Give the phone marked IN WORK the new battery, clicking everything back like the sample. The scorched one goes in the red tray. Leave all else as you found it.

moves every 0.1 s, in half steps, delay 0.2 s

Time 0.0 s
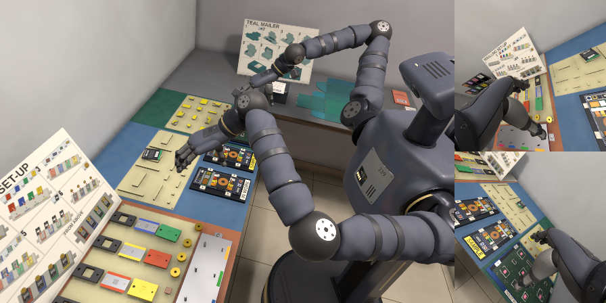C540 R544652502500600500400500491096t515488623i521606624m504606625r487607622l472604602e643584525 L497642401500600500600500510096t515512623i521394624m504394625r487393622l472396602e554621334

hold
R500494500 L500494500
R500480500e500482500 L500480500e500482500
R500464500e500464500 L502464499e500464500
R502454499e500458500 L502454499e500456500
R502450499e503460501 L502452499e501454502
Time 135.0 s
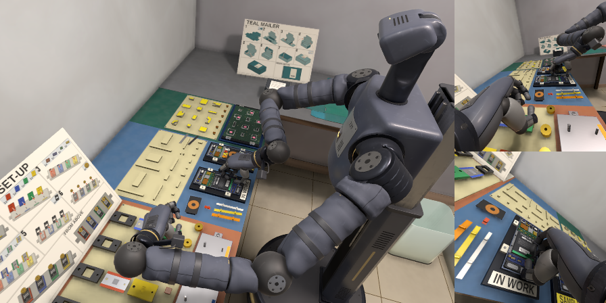C540 R523694438484599504407484534012t518526606i518561608m507544574r490540566l479539560e558651509 L485681381546578543521538410004t518466607i518439608m506457573r490460566l479461559e542663337

R483494482502466499500e493472519
R482498481501464497500t500503500e496472519
R484498479501462497500e499476520
R484500479501462497500
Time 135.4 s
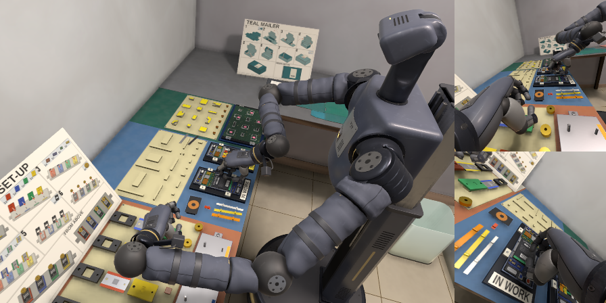C540 R520691434485599502402485512006t517532606i518561608m507544574r490540566l479539560e557645512 L485682381546578543521538410004t518466607i518439608m506457573r490460566l479461559e542663337

R484500479501462497500 L500500500
R484498479501462497500
R482500481502462499500
R484500479502464499500
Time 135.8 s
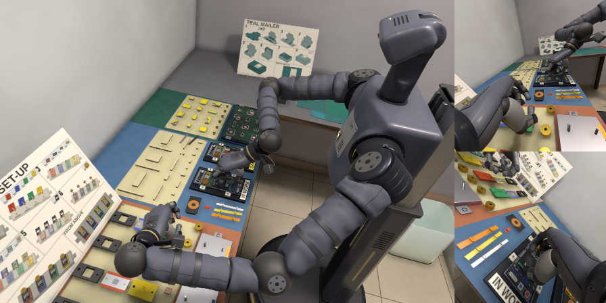C540 R516691429487599499402487483005t518533606i518561608m507544574r490540566l479539560e556641515 L485681381546578543521538410004t518466607i518439608m506457573r490460566l479461559e542663337

R484500479502464496500e493474504
R484498479501462497500e492470503
R483498478501462497500
R484500479501462497500
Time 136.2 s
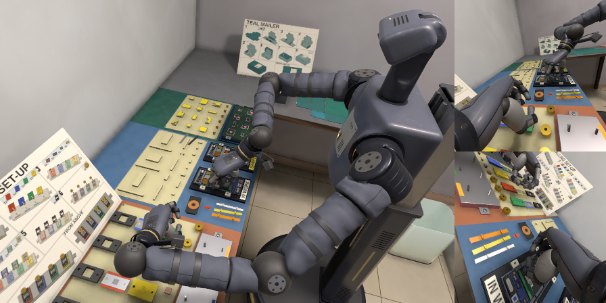C540 R512691424490599497413490452005t518533606i518561608m507544574r490540566l479539560e555636516 L485681381546578543521538410004t518466607i518439608m506457573r490460566l479461559e542663337

R484500479501462497500
R484500479502464496500
R484498479503464498500
R484500479502462499500
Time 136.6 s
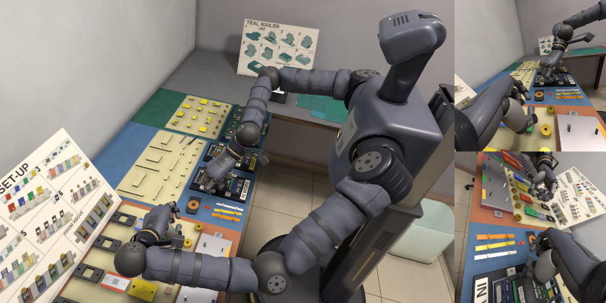C540 R509691420493600496427492432005t518533606i518561608m507544574r490540566l479539560e553630514 L485681381546578543521538410004t518466607i518439608m506457573r490460566l479461559e542663337

R481500479501462497500
R483500478501462497500
R484498479501462497500
R485506481501464497500
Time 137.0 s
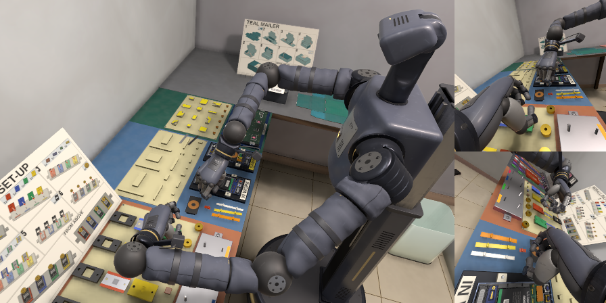C540 R505691415496600496453495412005t518533606i518561608m507544574r490540566l479539560e550626508 L485681381546578543521538410004t518466607i518439608m506457573r490460566l479461559e542663337

R488522482502468499500
R491532487502478499500
R497536495500490500500
R500528500e501510494
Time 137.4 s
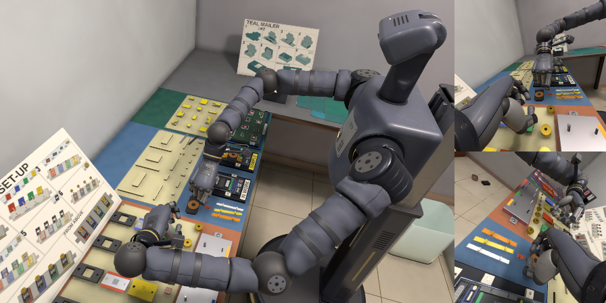C540 R502695411499600497474497404005t518533606i518561608m507544574r490540566l479539560e549632501 L485681381546578543521538410004t518466607i518439608m506457573r490460566l479461559e542663337

R501514502e499498498
hold
hold
hold
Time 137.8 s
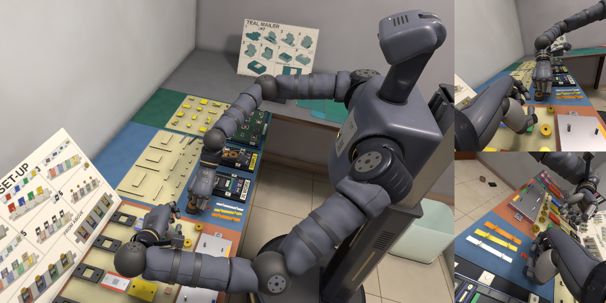C540 R502699411499600496475496403005t518533606i518561608m507544574r490540566l479539560e549634500 L485681381546578543521538410004t518466607i518439608m506457573r490460566l479461559e542663337

R501506502
R501510502
R501514502
R500512500502502499500
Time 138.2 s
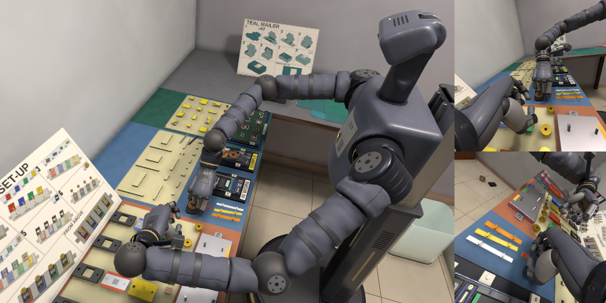C540 R502700411499600496475496403005t518533606i518561608m507544574r490540566l479539560e549635500 L485681381546578543521538410004t518466607i518439608m506457573r490460566l479461559e542663337

R500508500
R502502499500500500500
hold
hold
Rt500502500i500496500
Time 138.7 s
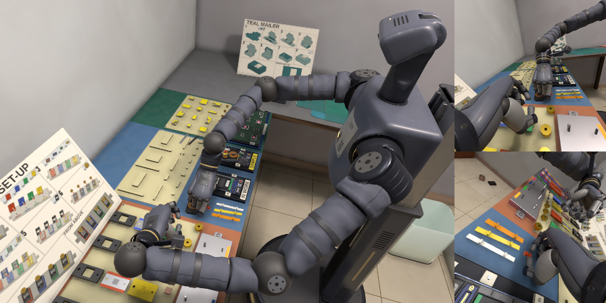C540 R502702411499600497474497403005t518533606i518561608m507544574r490540566l479539560e549635500 L485681381546578543521538410004t518466607i518439608m506457573r490460566l479461559e542663337

Rt500503500i501495500
Rt500503500
Rt500503500i501495500
Rt500498500i500499500
Rt500500499i500498499m500500498r500500499l500500499
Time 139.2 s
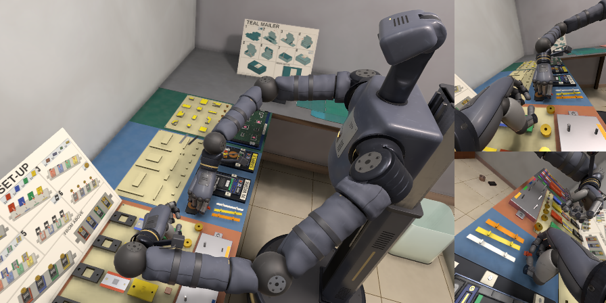C540 R502702411499600497474497403000t518535606i519557608m507544574r490540566l479539560e549635500 L485681381546578543521538410004t518466607i518439608m506457573r490460566l479461559e542663337

Rt500502498i500497498m500500497r500500497l501500497
Rt500504498m500500497
Rt501504499m500500497r500500497l501501497
Ri501497499m500500497r500500497l500500497
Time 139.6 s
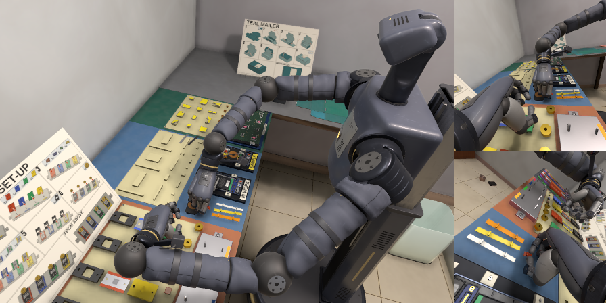C540 R502702410499600497474497403000t517535605i519556607m507544572r490540564l479539558e549635500 L485681381546578543521538410004t518466607i518439608m506457573r490460566l479461559e542663337

Rm500500497r500500497l500500498
R498500501m500500497r500500497l500500498
R500492500
R501480502i500496499m500500497r500501498l500501498
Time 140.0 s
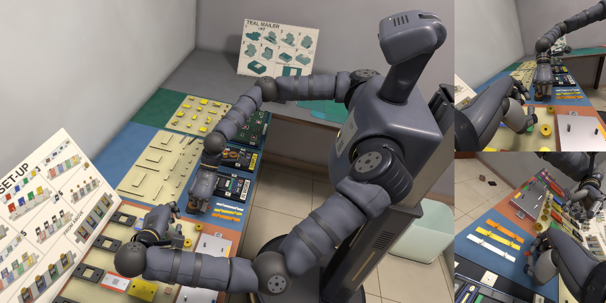C540 R502702411499600497474497403000t518536606i519556607m507544568r490540560l479539554e549635500 L485681381546578543521538410004t518466607i518439608m506457573r490460566l479461559e542663337

R501462509
R503450522500502500500
R506460549500508500500m500500499r499501499l500501499
R511480577502512499500
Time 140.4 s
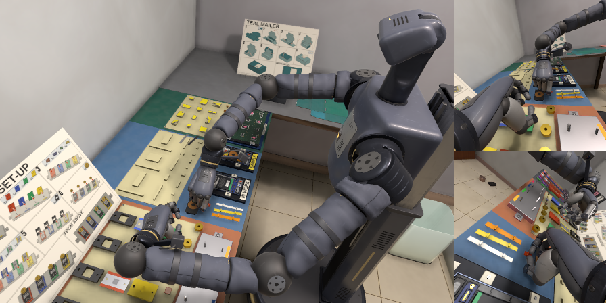C540 R502696412499600497474497404000t518536606i519555608m507544565r491541558l479540553e549631503 L485681380546578543521538410004t518466607i518439608m506457573r490460566l479461559e542663337

R512494590501512497500e528480578
R512498590501512497500
R512502583502512499500
R511506570502510499500
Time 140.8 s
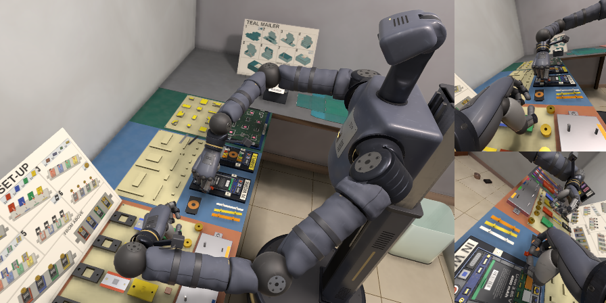C540 R505692431500600498464498407000t518536606i519555608m507544565r490542557l478541552e555627520 L485681381546578543521538410004t518466607i518439608m506457573r490460566l479461559e542663337

R506516542
R503524515500502500500
R499516503
hold
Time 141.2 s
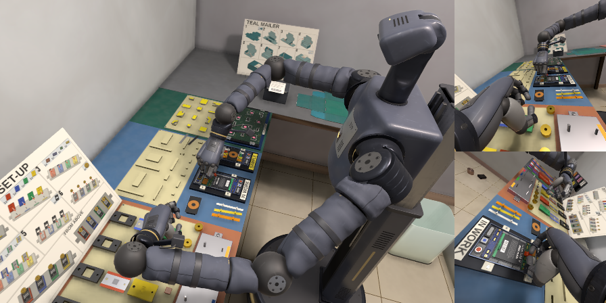C540 R506694441500600498460498408000t518536606i519555608m507544565r490542557l478541552e560628527 L485681381546578543521538410004t518466607i518439608m506457573r490460566l479461559e542663337

hold
R502500499
hold
R501500497500496500500
R501502497500492500500
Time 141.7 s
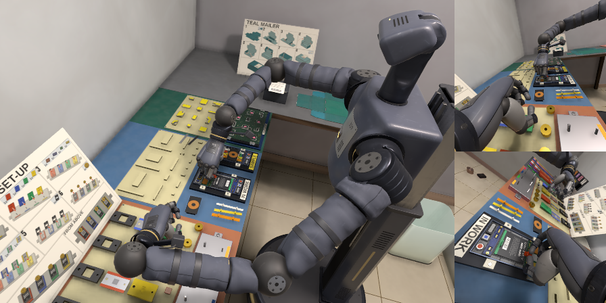C540 R506696441500600498460498408000t518536606i519555608m507544565r490542557l478541552e560629527 L485681381546578543521538410004t518466607i518439608m506457573r490460566l479461559e542663337

R502502499499490498500
R502502499501490497500
R502506499502492499500
R501508497500496500500
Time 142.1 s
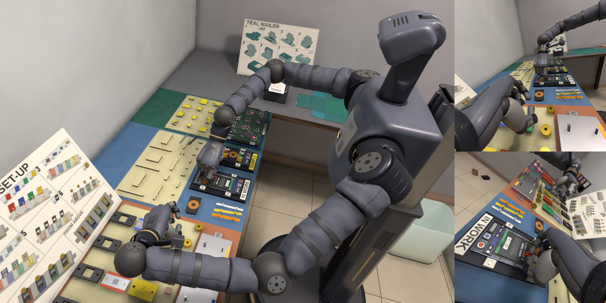C540 R506696441501600498465498406000t518536606i519555608m507544565r490542557l478541552e559630526 L485681381546578543521538410004t518466607i518439608m506457573r490460566l479461559e542663337

hold
hold
hold
R500500500t500501500i500498499
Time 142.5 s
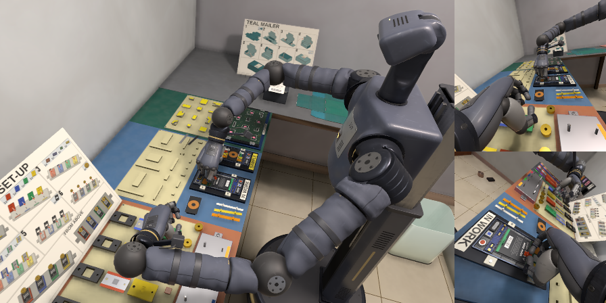C540 R506697441501600498468499405000t517535606i519555608m507544565r490542557l478541552e559631526 L485681381546578543521538410004t518466607i518439608m506457573r490460566l479461559e542663337

Rt501500500i500499500
Rt500498500i500502500
Rt500497500i500503500
Rt500496500i500504500
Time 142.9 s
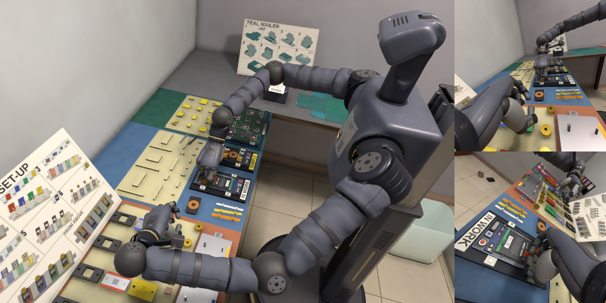C540 R506697441501600498468499405000t518535606i519555608m507544565r490542557l478541552e559631526 L485681381546578543521538410004t518466607i518439608m506457573r490460566l479461559e542663337

Rt500499500i499505500m500499504r500500502l500499502
Rm500500506r500500504l500499503
Rm500500506r500499503
Rm499500505r500500502l501498503
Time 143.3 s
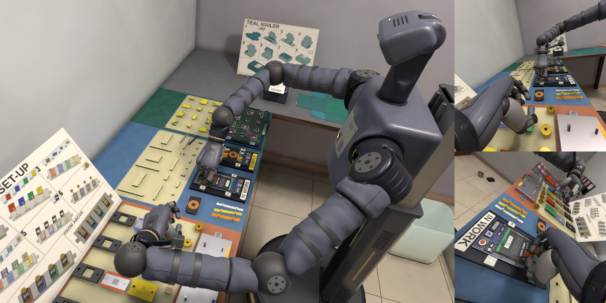C540 R506697441501600498468499405005t518532606i518560608m507543567r490542559l478541553e559631526 L485681381546578543521538410004t518466607i518439608m506457573r490460566l479461559e542663337

Rr500500502l501498503
Rm500500502r500500502l501499503
Rm500500502r500500502
Rr500500502l500500502
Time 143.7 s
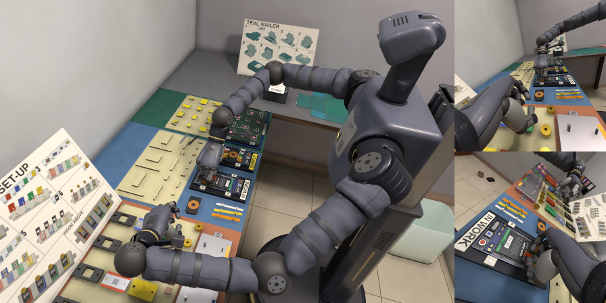C540 R506697441501600498468499405005t518533606i518562608m506543573r490541563l479538557e559631526 L485681381546578543521538410004t518466607i518439608m506457573r490460566l479461559e542663337

R501496502r500500502
R501488502
R501484502r500499501l500501501
Rr500499501
hold
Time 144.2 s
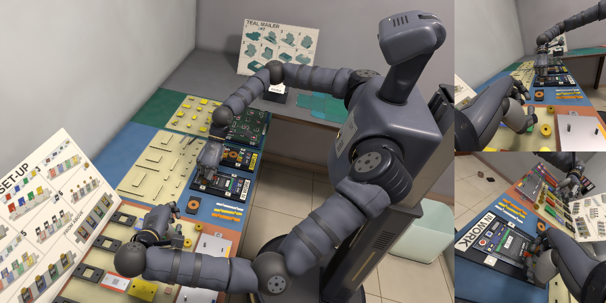C540 R506695441501600498468499405005t518533606i518562608m506543574r490541565l478538559e559630526 L485681381546578543521538410004t518466607i518439608m506457573r490460566l479461559e542663337

hold
R498500501498502501500t500505501i501495500
R498500501497504502500e503496505
R498502501497506502500t500504500i501495500e503494505
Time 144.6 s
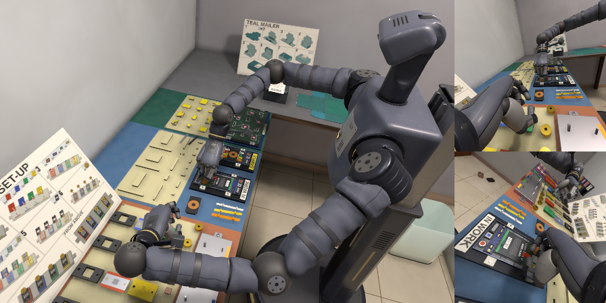C540 R506695441501600498467498406003t518534606i518561608m506543574r490540566l478539560e559630527 L485681381546578543521538410004t518466607i518439608m506457573r490460566l479461559e542663337

R497502499495508503500i500495500
R497502499495508503500i500495500
R498502501497506502500t500501500i500495499
R500500500498504501500t500502500
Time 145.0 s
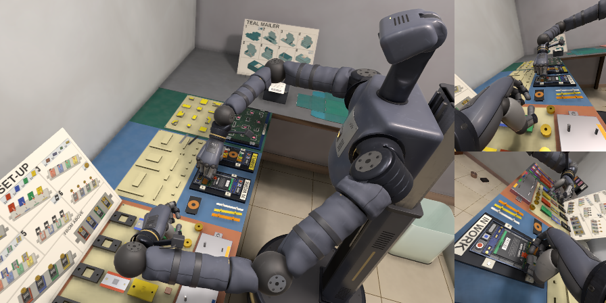C540 R506695441498600494462494408000t518538606i519554609m506543574r490540566l478539560e560630528 L485681381546578543521538410004t518466607i518439608m506457573r490460566l479461559e542663337

Rt500504500
Rt500504500
Rt500501499i500498499
R500502500t501502498i501496498m500500498r500500498l501500498
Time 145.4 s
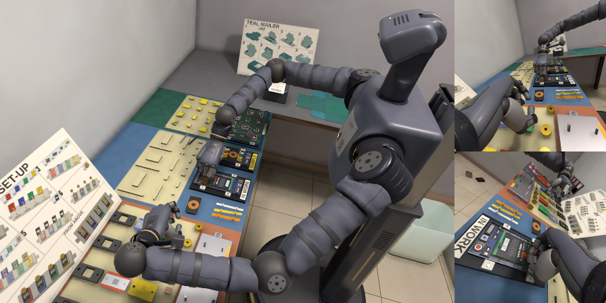C540 R506695441498600494461493408000t517540607i519552608m506543574r490540566l478539560e561630528 L485681381546578543521538410004t518466607i518439608m506457573r490460566l479461559e542663337

R498506501501500502500m500500497r500500497l501500497
R498510501t500502499m500500497r500500497
R500510500m500500497r500501498l500500498
R500508500r500501498l500501498
R500514500t501505498i501495498m500501498
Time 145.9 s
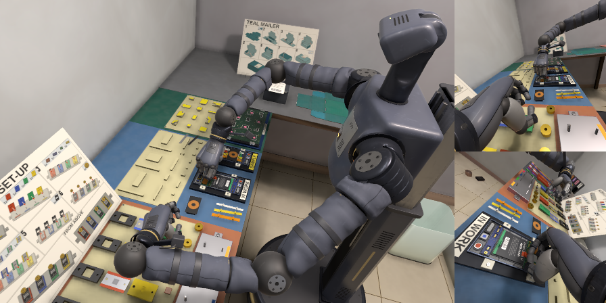C540 R505697441497600494461493408000t518540606i520551607m506543571r490540563l479539557e561630528 L485681381546578543521538410004t518466607i518439608m506457573r490460566l479461559e542663337

R500518500t501508496i501493496m500500497r500501497l500501498
R501524502m500500497l500501498
R501528502m500500497r500501497l500501498
R501528502m500500497r500501497l500501498
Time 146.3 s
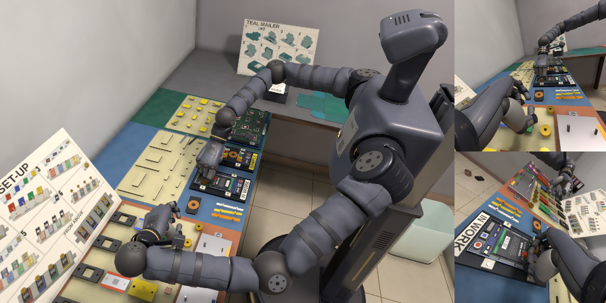C540 R505697441496600494461493408000t518540605i521550607m506544568r490541560l478541555e561631528 L485681381546578543521538410004t518466607i518439608m506457573r490460566l479461559e542663337

R503526501l500501498
R503516501m500501498r500501498
R503506501l500500499
R503494501m500501499
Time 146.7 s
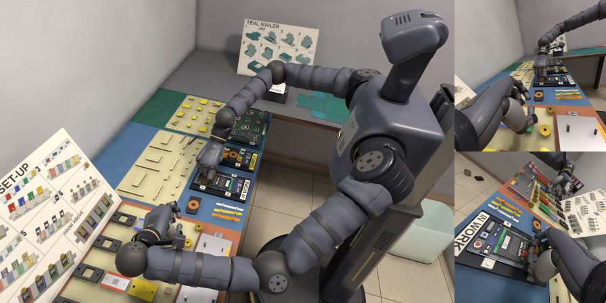C540 R505697441496600494460493408000t518540605i521550606m506544564r490542557l478542552e561631528 L485681381546578543521538410004t518466607i518439608m506457573r490460566l479461559e542663337

R502486499
R500486500
Rm500500499
hold
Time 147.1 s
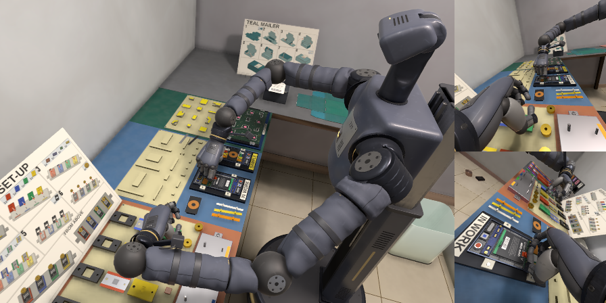C540 R505695441497600494461493408000t518540606i521550607m506545563r490543556l478542551e561630528 L485681381546578543521538410004t518466607i518439608m506457573r490460566l479461559e542663337

hold
R500486500
R502472496500504500500t500499501i499500499m500500503r500499502l501499501e498476504
R507476488500516500500t498485505i497516504m500499506r500498506l501499503
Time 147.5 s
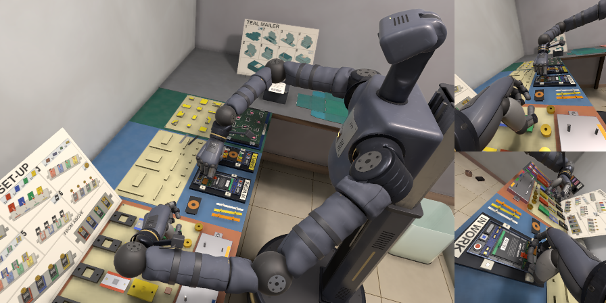C540 R505694441497600494461493408000t518540606i521550607m506545562r490543556l478542551e561630528 L485681381546578543521538410004t518466607i518439608m506457573r490460566l479461559e542663337

R514488481502526499500t497476505i496529505m500499510l501497505
R515494476502532499500t498478503i495527503m500499508r500499507l500498506
R516498473502536499500t500486501m500500506
R518500473502538499500t500493500r500499503
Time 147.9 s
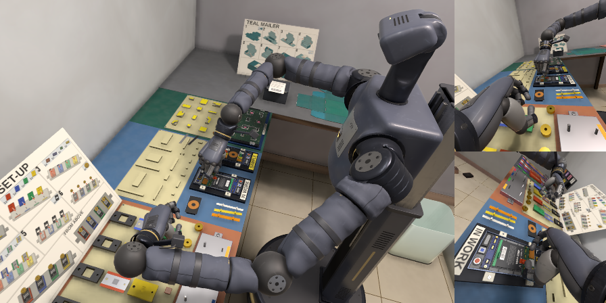C540 R507690437497600496445494416025t515519611i517575612m506543572r490541563l479539556e559624528 L485681381546578543521538410004t518466607i518439608m506457573r490460566l479461559e542663337

R517500474500538500500m500500501l501500502
R516500473500536500500r500500501
R516500473502536499500
R514500474502538499500
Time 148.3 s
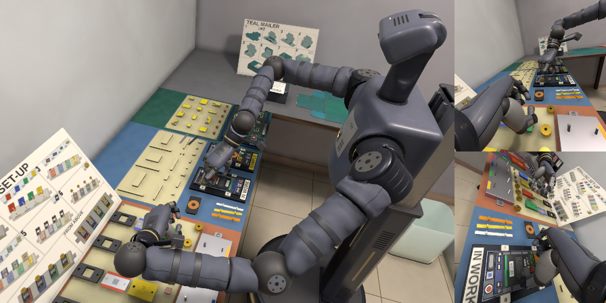C540 R512691431496600498422496438035t515512611i515581611m506543574r490540566l479539560e557628524 L485681381546578543521538410004t518466607i518439608m506457573r490460566l479461559e542663337

R516500473502538499500
R517500474502536499500e482514459
R517500474502536499500e482512455
R517500474502536499500e483516449
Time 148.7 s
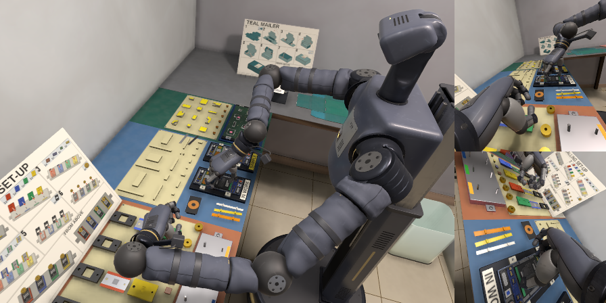C540 R515690426497600499409497459035t515512611i515581611m506543574r490540566l479539560e554633516 L485681381546578543521538410004t518466607i518439608m506457573r490460566l479461559e542663337

R516500473502536499500e483516446
R516500473502536499500e484514443
R517500474502536499500
R517500474502536499500
